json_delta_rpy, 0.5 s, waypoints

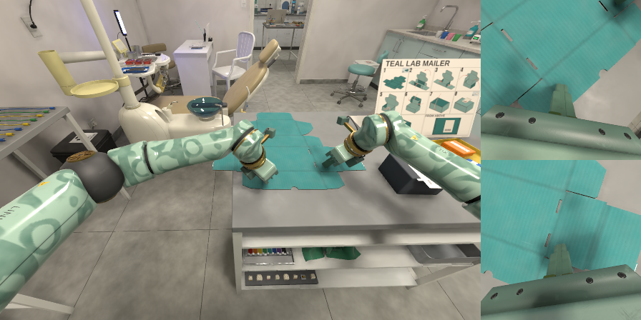R 621 -298 868, 36 20 -91, 50 -86 2, 0. L 558 -78 868, 26 -34 -90, -80 -60 0, 0. Base. Head 0 43. Camera 184 0 1294, 73 0 -68, 0 -100 0

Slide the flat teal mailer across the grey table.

{"right": {"position": {"x": -88.0, "y": 58.8, "z": -5.6}, "rotation": {"roll": 0.3, "pitch": 1.1, "yaw": 17.8}}, "left": {"position": {"x": -87.7, "y": 55.9, "z": -4.4}, "rotation": {"roll": 1.9, "pitch": 1.4, "yaw": -9.4}}, "base": {"forward": -0.1, "left": 0.0, "turn_left": 0.0}}
